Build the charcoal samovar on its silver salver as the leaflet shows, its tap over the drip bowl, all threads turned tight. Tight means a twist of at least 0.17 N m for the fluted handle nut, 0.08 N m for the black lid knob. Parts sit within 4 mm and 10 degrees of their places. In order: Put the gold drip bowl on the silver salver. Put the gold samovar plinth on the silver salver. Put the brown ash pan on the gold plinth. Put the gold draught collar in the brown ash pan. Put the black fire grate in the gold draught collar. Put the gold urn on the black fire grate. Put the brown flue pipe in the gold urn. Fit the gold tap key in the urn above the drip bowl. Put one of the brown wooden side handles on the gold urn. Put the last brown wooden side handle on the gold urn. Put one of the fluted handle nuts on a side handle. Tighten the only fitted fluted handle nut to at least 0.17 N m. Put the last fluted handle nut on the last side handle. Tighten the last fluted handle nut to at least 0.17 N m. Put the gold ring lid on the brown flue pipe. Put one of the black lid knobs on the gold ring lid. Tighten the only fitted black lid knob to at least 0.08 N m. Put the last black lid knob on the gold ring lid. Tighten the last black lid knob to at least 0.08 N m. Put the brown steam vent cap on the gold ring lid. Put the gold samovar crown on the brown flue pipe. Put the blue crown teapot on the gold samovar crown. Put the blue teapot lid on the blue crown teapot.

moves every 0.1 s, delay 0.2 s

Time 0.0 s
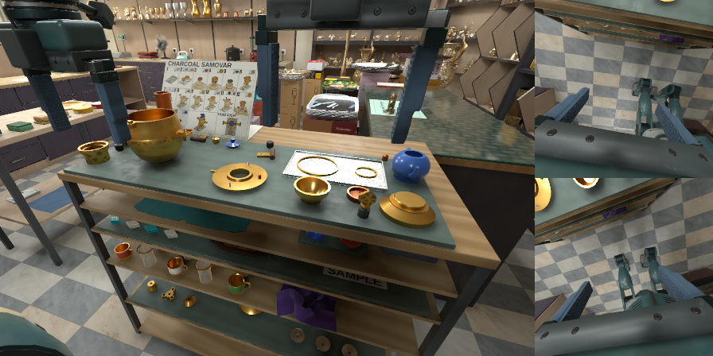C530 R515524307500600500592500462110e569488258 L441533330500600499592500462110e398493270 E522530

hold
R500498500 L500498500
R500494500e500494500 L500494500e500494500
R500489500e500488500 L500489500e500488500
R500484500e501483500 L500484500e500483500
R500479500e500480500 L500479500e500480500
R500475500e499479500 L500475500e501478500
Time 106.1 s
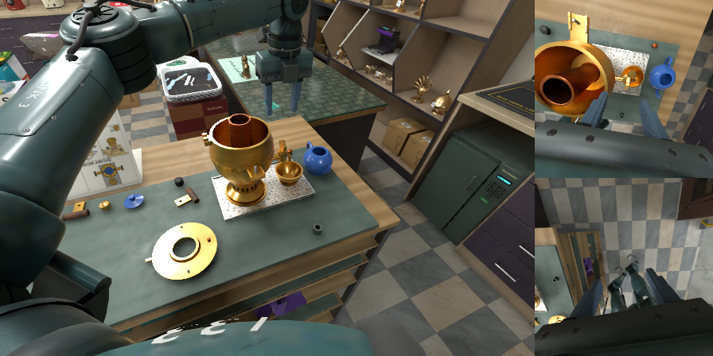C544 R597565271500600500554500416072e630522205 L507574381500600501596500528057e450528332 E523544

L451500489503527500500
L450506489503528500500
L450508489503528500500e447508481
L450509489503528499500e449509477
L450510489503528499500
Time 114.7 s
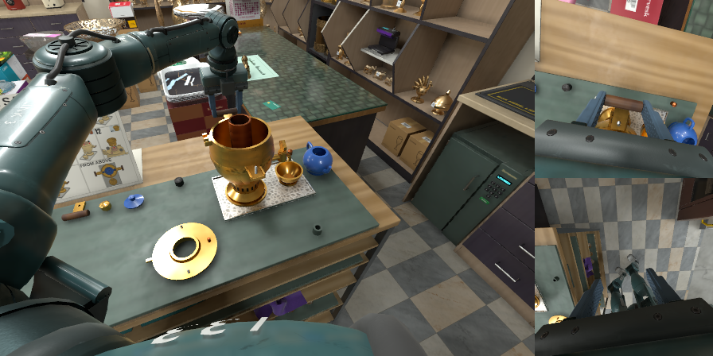C544 R597565271500600500554500416072e630522205 L472592406494599515593501536059e438537332 E523544

hold
hold
L500500500500500500512
hold
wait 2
L500493499
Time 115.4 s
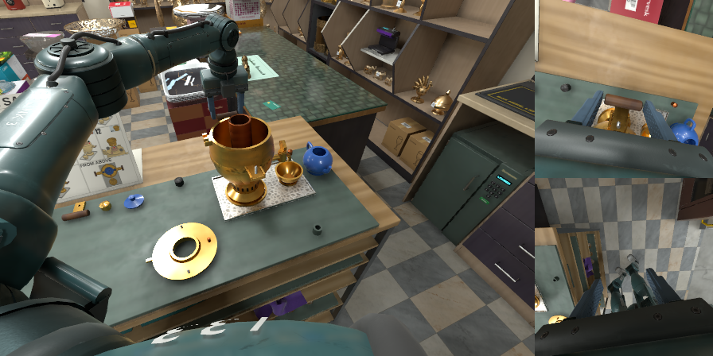C544 R597565271500600500554500416072e630522205 L472593406494599515593501536071e438538332 E523544

L501480497
L500470494500502500500
L495466490499507500500
L484478486499516500500
L470500481498529500500e454499487
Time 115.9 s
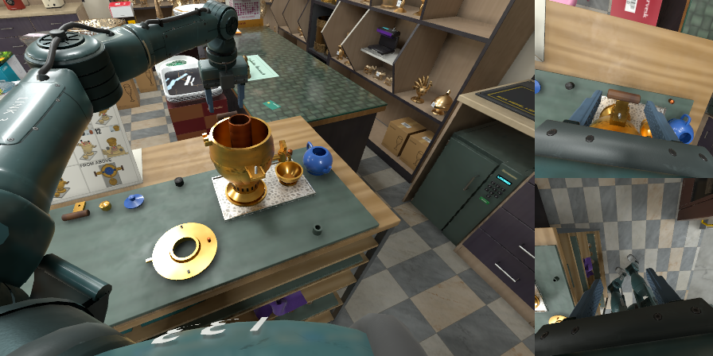C544 R597565271500600500554500416072e630522205 L472586404494599515594501534071e437535332 E523544

L461516477497537500500e448507483
L458519476497539500500e449510478
L459519476497539500500e456510477
L459519476497539501500
L458519476497539502500
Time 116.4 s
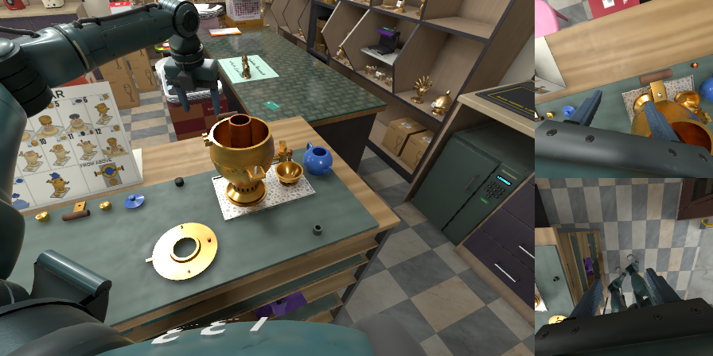C544 R597565271500600500554500416072e631522205 L455585394502599513598501480071e414535324 E523544

L458519476497540502500
L458519477498540502500
L458519477498540502500
L458519476498540502500
L457519476498539502500
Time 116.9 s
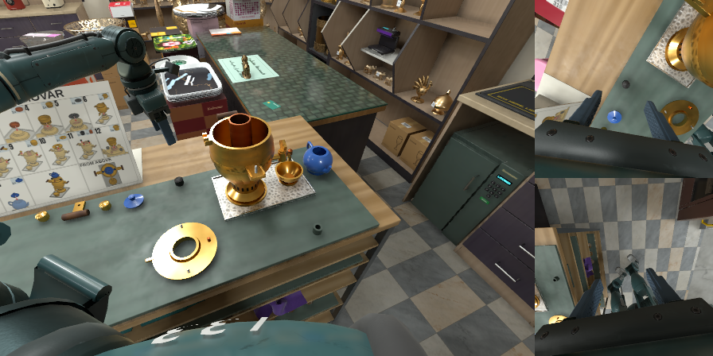C544 R597564271500600500554500416072e630522205 L432595380507600506558501418071e395540310 E523544

L457519476499539502500
L457519477500540502500
L457519477500540502500
L457519477500540503500
L457519477500540503500
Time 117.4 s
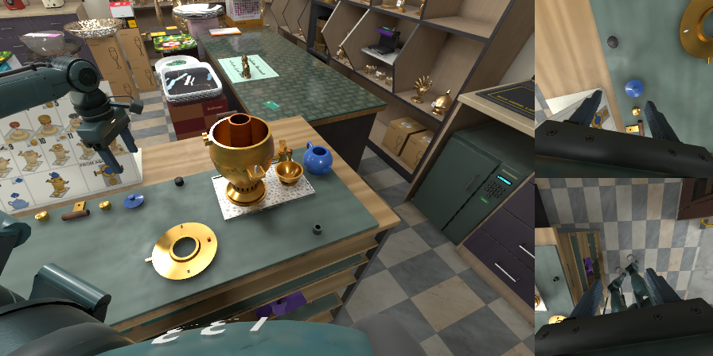C544 R597564271500600500554500416072e630522205 L408606367506600500486500401071e384543296 E523544

L457518477500540502500
L456518477501539501500
Re500499500 L457518477501539501500e492501477
L465519481501533501500
L478521489501522501500
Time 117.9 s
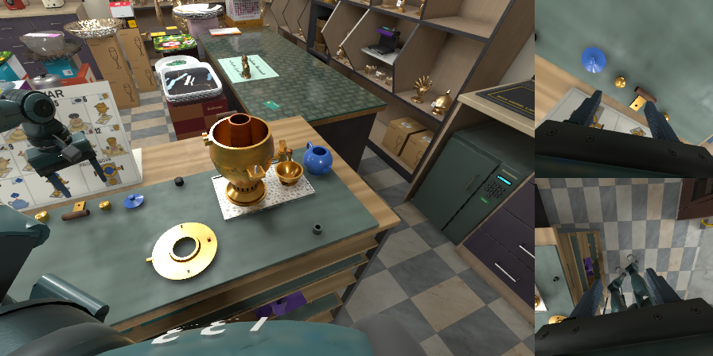C544 R597564271500600500554500416072e630522205 L384616354501600499422500438071e378543283 E523544

L489517494500511501500
L496507498
L500501500500501500500
hold
L500500500
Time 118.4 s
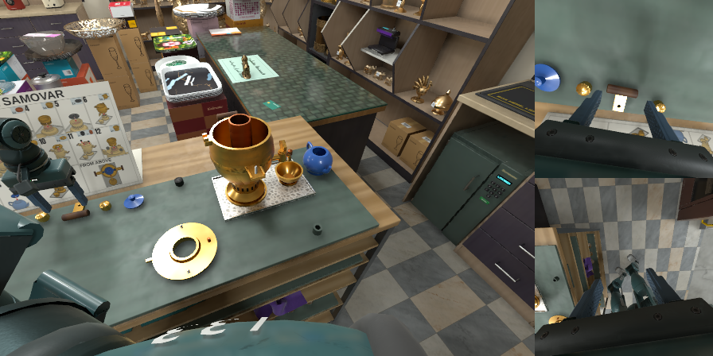C544 R597565271500600500554500416072e630522205 L373625348500600500405500469071e376544278 E523544

L501505499
L502514498500499500500
L502521499
L501523500
L500517500
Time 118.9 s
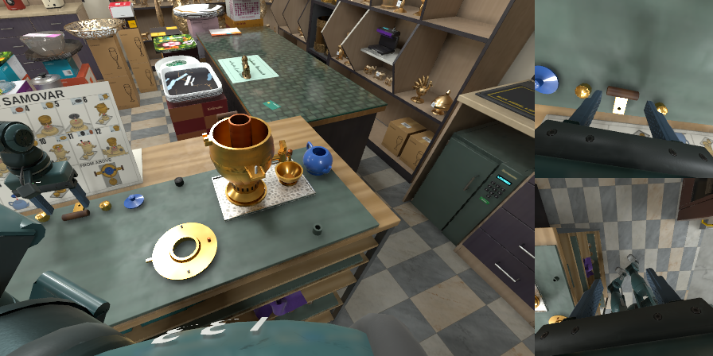C544 R597565271500600500554500416072e630522205 L374628348500600500405500469071e376544279 E523544

L500508499
hold
hold
hold
L500499500500500500460
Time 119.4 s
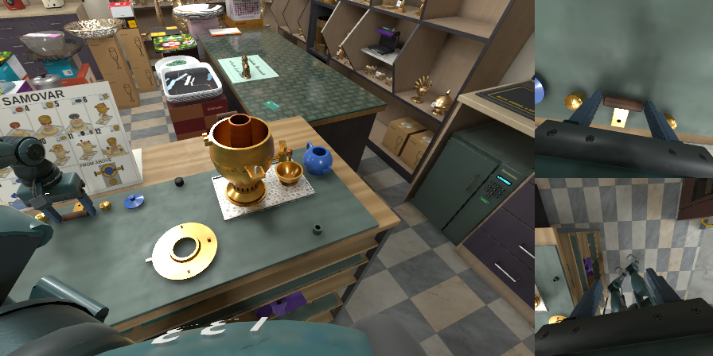C544 R597565271500600500554500416072e630522205 L374635347500600500405500469071e377544282 E523544

L500499500500500500460
L500500500500500500460
L500500500500500500460
L500500500500500500490
L500500500500500500490
L502493500500500500490
L506479500
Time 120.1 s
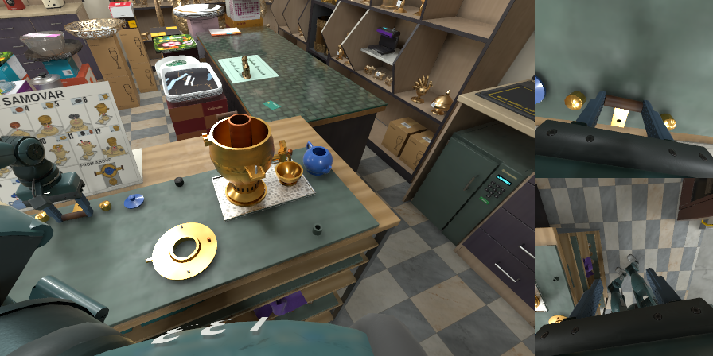C544 R597565271500600500554500416072e630522205 L374635347500600500405500469059e377544282 E523544

L517472499
L534475496500499500500
L545479495
L549481495
L549482495500499499500
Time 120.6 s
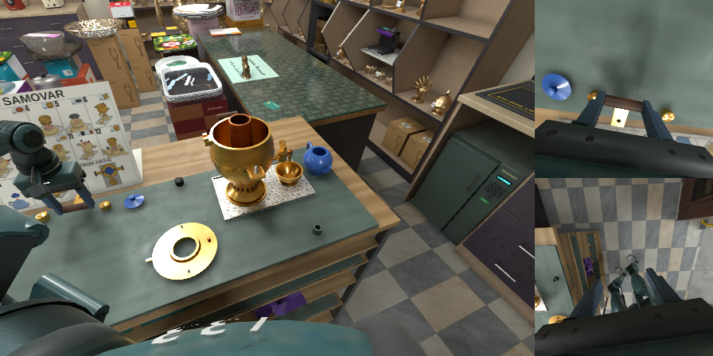C544 R597565271500600500554500416072e630522205 L382625347500600500405500468059e376543277 E523544

L549483495e501502506
L550483495e503503509
L550482495e505502513
L550482494500499500500
L549482494
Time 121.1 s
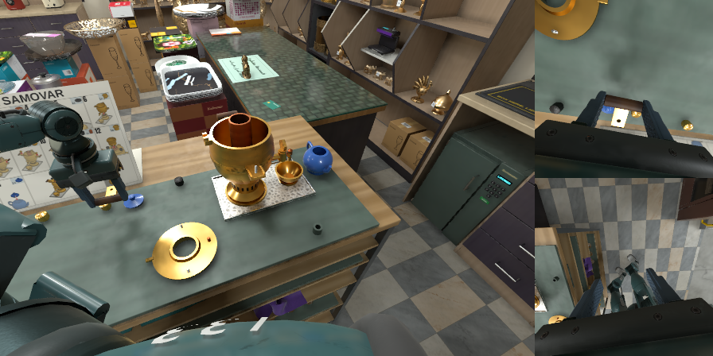C544 R597564271500600500554500416072e630522205 L409614344500600500405500467059e376543279 E523544

L549483494
L549483495500499499500
L549482495
L550482495e519496534
Re500499500 L550482495e523493534
